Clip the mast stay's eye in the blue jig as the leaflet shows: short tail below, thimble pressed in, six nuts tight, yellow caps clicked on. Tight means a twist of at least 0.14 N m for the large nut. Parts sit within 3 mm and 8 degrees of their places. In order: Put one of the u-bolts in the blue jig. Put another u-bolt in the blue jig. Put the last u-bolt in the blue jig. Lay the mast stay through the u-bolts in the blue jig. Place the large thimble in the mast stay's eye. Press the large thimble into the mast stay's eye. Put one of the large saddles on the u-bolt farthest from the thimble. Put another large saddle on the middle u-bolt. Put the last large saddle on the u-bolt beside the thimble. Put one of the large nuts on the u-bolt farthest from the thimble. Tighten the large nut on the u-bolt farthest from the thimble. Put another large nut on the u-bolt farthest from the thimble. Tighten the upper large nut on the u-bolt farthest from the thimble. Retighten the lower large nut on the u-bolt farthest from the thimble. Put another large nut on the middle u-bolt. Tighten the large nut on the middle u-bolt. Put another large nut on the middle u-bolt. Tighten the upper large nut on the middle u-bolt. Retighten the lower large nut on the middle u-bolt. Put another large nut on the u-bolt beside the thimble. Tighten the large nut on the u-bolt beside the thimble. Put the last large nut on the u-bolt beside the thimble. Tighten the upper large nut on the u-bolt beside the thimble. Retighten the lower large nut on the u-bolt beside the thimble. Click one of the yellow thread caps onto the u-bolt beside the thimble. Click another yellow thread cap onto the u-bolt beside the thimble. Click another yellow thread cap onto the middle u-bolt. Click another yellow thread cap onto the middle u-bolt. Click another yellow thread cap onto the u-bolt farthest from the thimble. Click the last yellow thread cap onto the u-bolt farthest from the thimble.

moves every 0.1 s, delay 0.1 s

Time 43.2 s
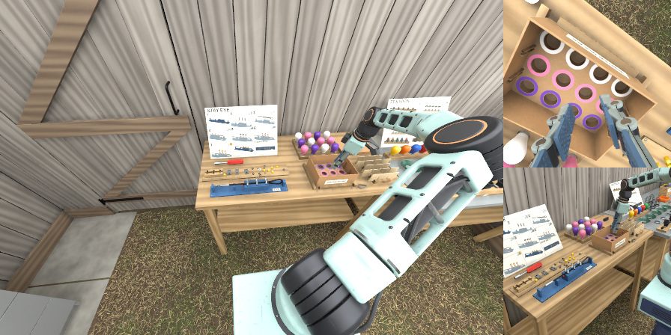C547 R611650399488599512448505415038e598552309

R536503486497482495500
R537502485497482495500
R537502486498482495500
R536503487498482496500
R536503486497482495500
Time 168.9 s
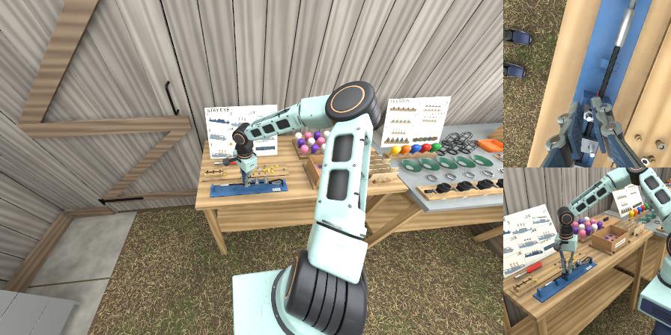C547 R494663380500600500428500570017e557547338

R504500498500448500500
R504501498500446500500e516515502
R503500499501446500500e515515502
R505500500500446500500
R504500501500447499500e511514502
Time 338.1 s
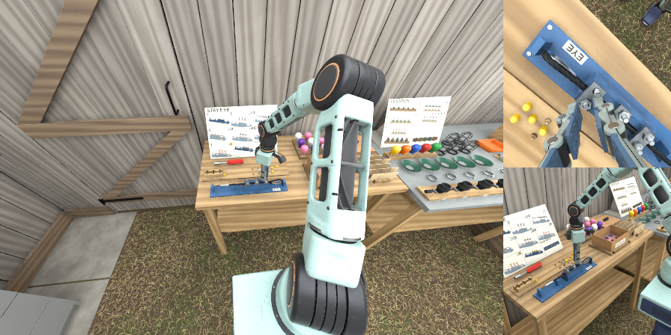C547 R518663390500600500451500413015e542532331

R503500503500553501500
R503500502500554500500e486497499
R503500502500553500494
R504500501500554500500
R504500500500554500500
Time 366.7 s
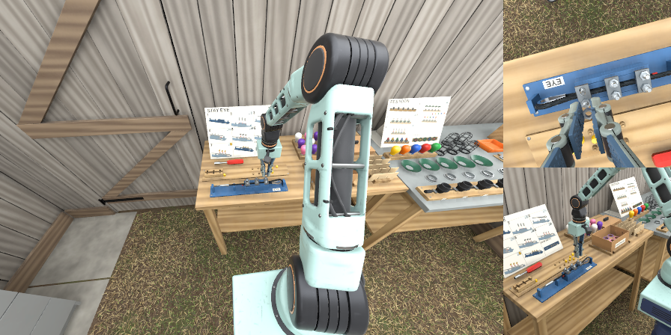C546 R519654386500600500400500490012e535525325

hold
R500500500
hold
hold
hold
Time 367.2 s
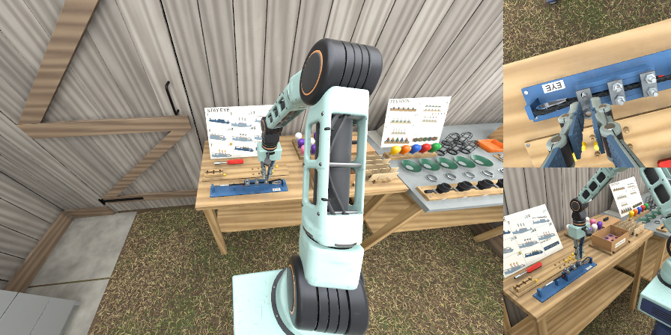C547 R519657386500600500401500490012e535525325

R500500498
R501501495
R502502491
R502503489
R501506492500501500500
R500507497
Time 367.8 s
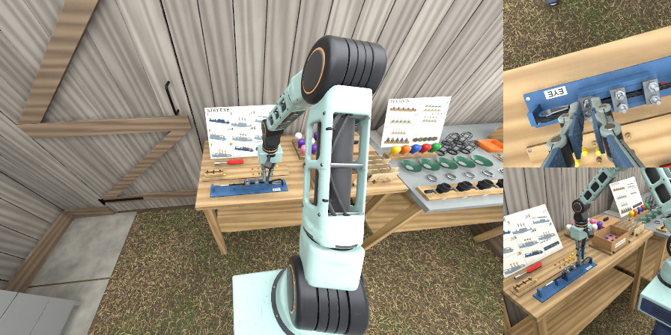C547 R520657383500600500401500490012e535524324

R500507500500500500500
R500505501
hold
hold
hold
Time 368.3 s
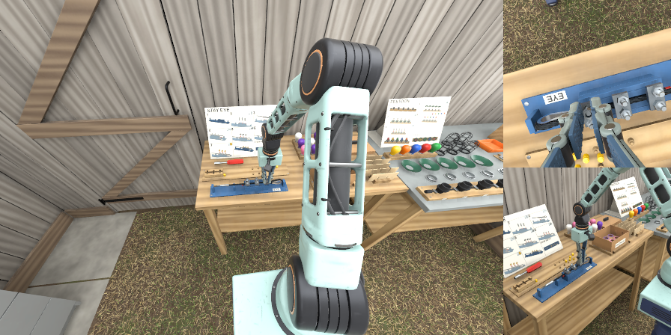C547 R520660382500600500400500491012e534525325

R500501500500500500504
R500503500
R500504500
R500504500500503500500
R499502500500518500500
R498501500500535500500
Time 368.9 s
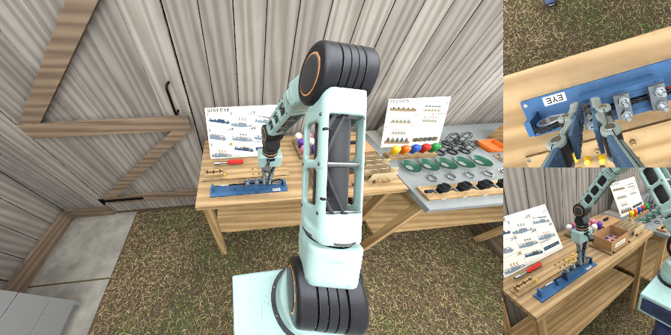C546 R520662382500600500400500502012e533526326

R497501501500543500500
R497501501500545501500
R497501502500545501500
R497501502500541501500
R498501501500525500500
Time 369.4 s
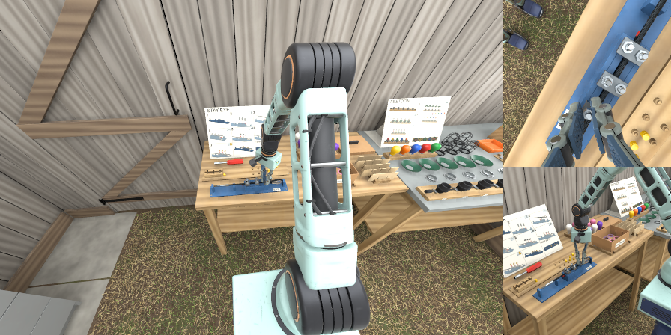C546 R518662383500600500428500569012e525525325

R499501501500505500510
R501501499500479500505
R502502498500457500500
R503502498500447500500e524501502
R504501499500445500500
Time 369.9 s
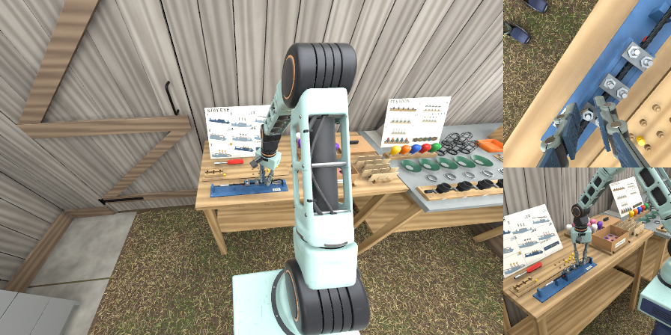C547 R519662382500600500407500538023e529526325

R504500499500446500500
R503500500500447500500
R504500501500446499500
R504501502500448499500
R503501502500447500500
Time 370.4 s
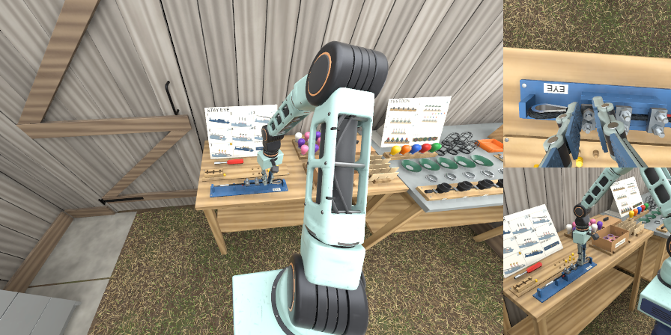C547 R521662382500600500420500440018e540527327

R503501502500451500500
R502500502500469500500
R500500500500493500491
R498500499500521500500
R498500497500543500500
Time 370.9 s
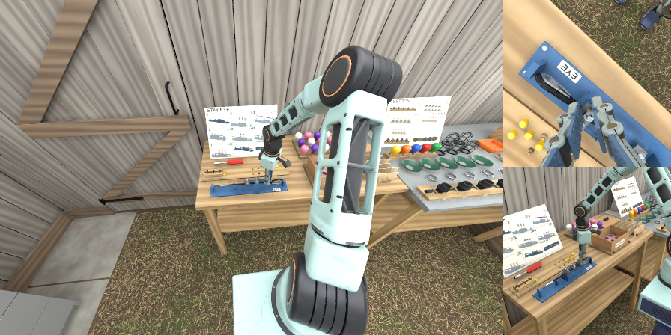C547 R521663383500600500444500417013e544528327

R497500498500552500500
R496500498500554501500
R496500499500553501496e483497498
R496500500500553500500e483498499
R496500501500554500500e481498499
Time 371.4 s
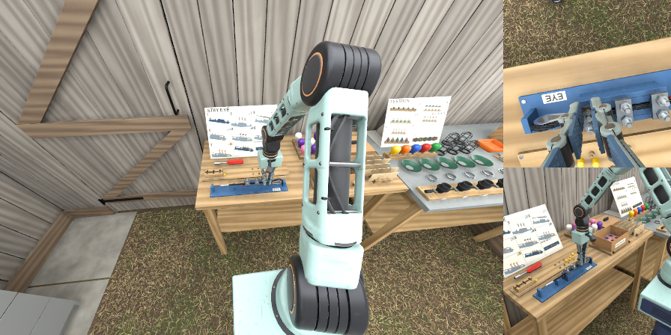C547 R520663382500600500400500492012e535526326

R496500501500554501504e480499499
R496500502500553501500e480500498
R497500502501549500500e482500499
R498500502501530500500
hold
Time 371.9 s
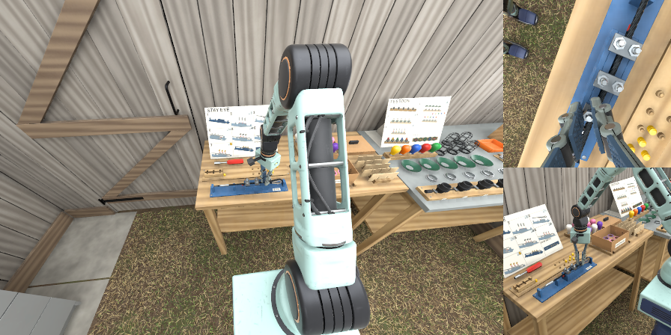C547 R518663383501600500438500578012e524526326

R500500501500501501500
hold
hold
R501500499501478500510
R502500498501455499505
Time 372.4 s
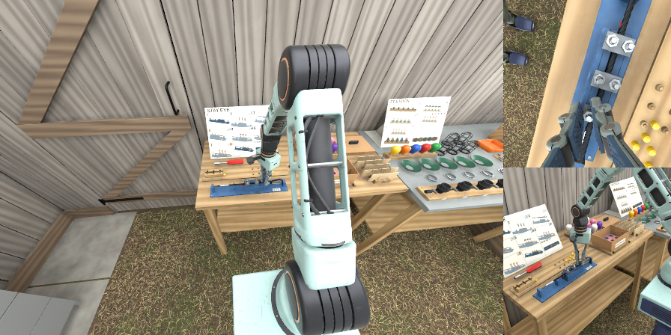C547 R518663383500600500436500577013e524526326

R504500498500446499500
R504500499500447500500
R504501500500447500500
R504501500500446499500
R503500501500447499500
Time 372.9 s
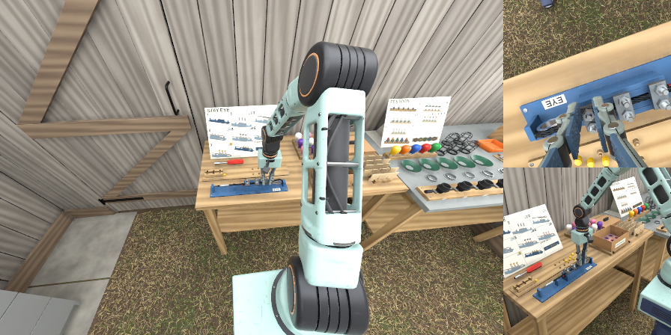C547 R520663382500600500403500477018e536526326

R504500501500447500500
R504500502500446500500
R503500503500452499500
R501500502500470499500
R500501500500493500491
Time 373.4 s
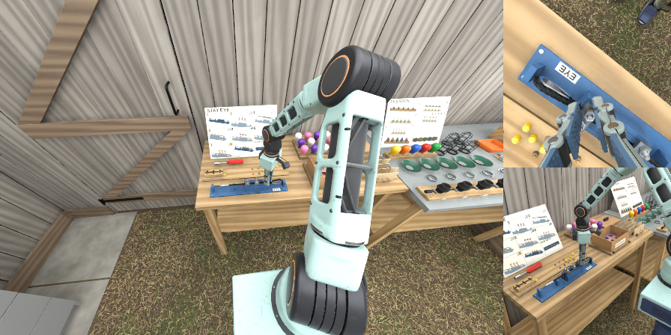C547 R522663383500600500454500411018e545529327

R498500498500521501500
R497500497500543501500
R497500497500553500500
R497500498500553500500
R497500499500553501500
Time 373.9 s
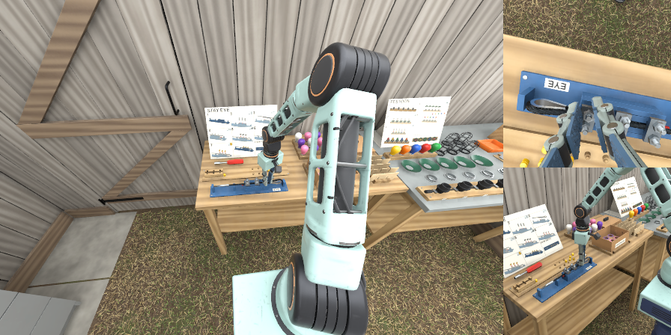C547 R521663382500600500411500455014e539527327

R496500500500552501500
R496500501499553501500
R496500501499553500500e483500499
R496500502500553500500
R497500502500549500500
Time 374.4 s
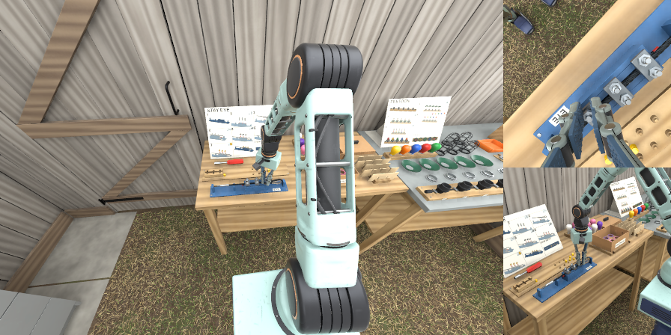C547 R519663382500600500414500552012e529526326

R498500502500531501500
R499500500501507500510
R501500499501479500505
R502500498500457500500
R504500498500447500500
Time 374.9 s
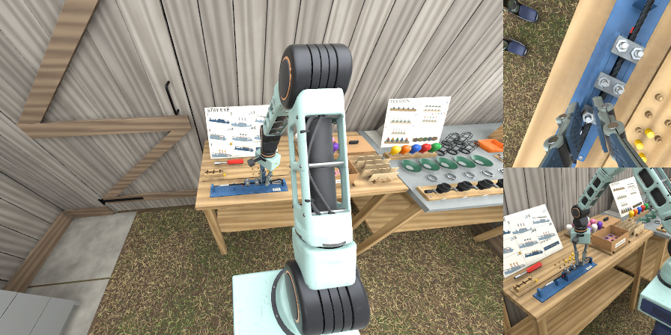C547 R519663382500600500417500556017e527526326

R504500499500446500500
R504500500500447499500
R504500500500447499500
R504500501500448500500
R504500502500447500500
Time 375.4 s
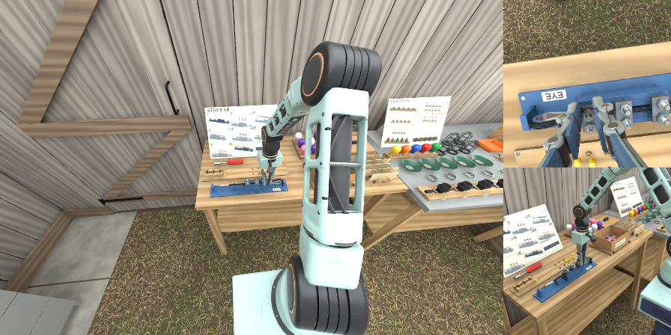C547 R520663382500600500405500468017e536526326

R503500502500447500500
R502500503500450499500
R501500502500470499500
R500500500500492500492
R498500498500521501500
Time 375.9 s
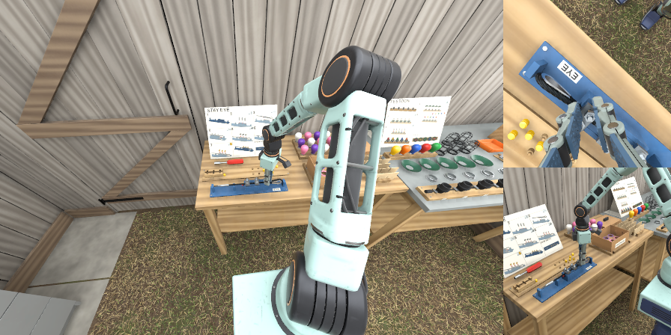C547 R522663383500600500454500411016e545529327

R498500497500543501500
R497500498500552500500e483495498
R497500498500554500500
R496500499500554501496
R496500500500553501500
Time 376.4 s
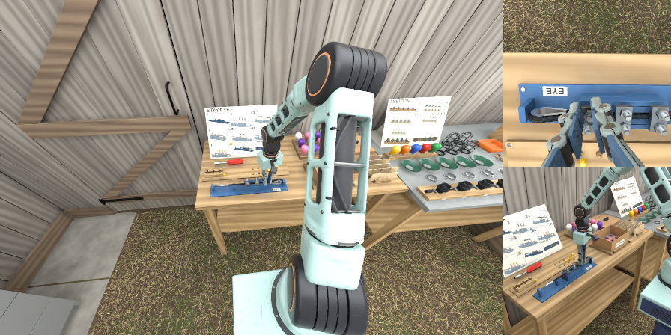C547 R520663382500600500402500482012e536526326

R496500501500554501504
R496500502500554501500
R496500502500552501500
R497500503500549500500
R498500502500530500500
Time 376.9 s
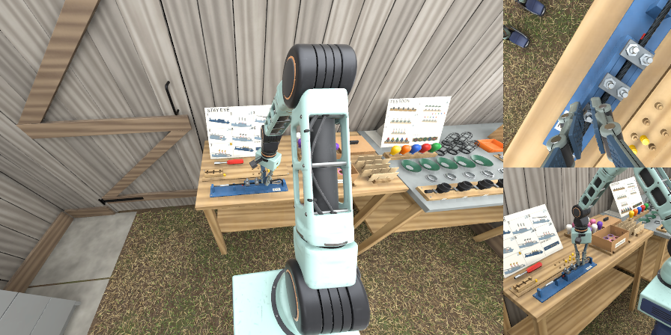C547 R518663382500600500426500567012e526526326

R499500501501511500500
hold
hold
R501500499500477500510
R502500499500454500506
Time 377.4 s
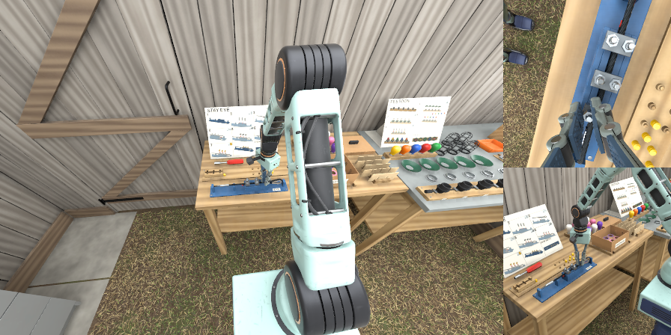C547 R518663382501600500430501571013e524526326

R503500499500446500500
R504500498500446500500
R504500498500446500500
R505500500500446500500
R504500501500448499500
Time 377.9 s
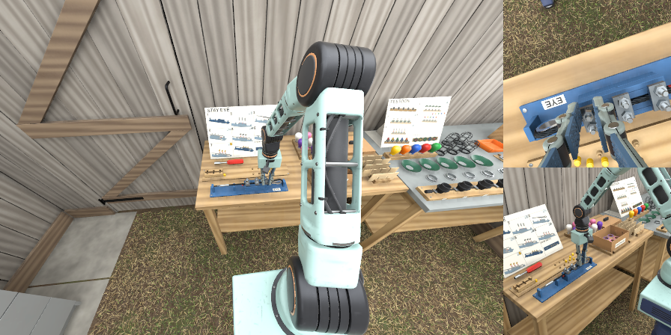C547 R520663382500600500403500477018e536526326

R503500502500447499500e524505502
R503500502500447500500
R503500503500451500500
R502500502500470500500
R500500500500493500491
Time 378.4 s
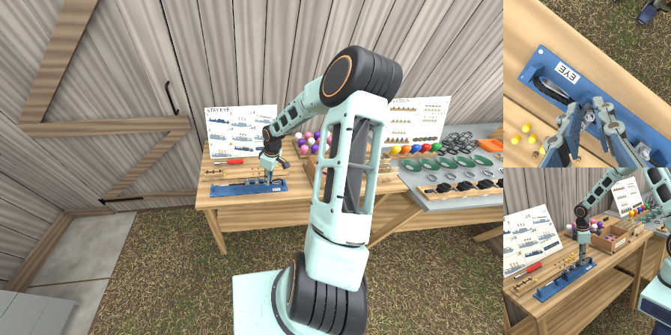C547 R521663383500600500453500412018e545529327

R498500498500521500500
R497500498500543500500
R497500498500552501500
R497500498500554501500
R496500499500554500495
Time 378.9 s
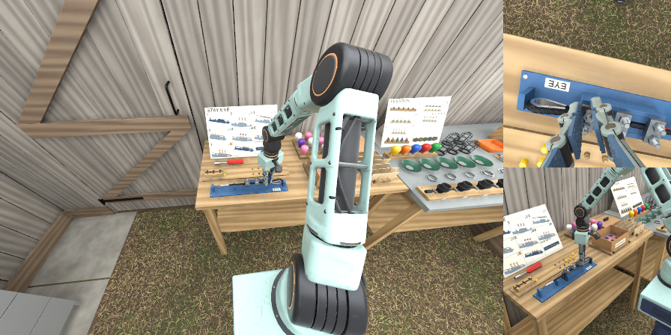C547 R521663382500600500411500454013e540527327

R496500500500553500500
R496500501500553501500
R496500501500554501500
R497500502500553500500
R497500502500549500500
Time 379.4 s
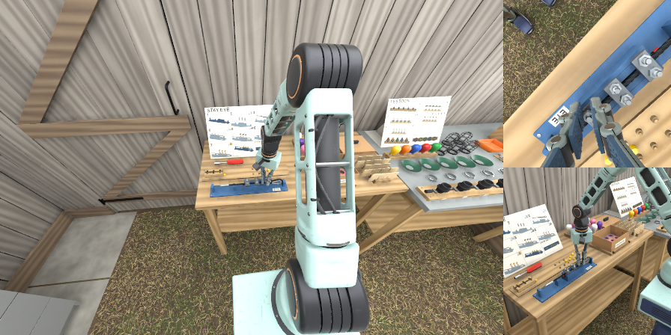C547 R519663382500600500414500551012e528526326

R498500502500531500500
R499500501500508500510
R501500499501479500505
R503500498501457500500
R504500498500448500500
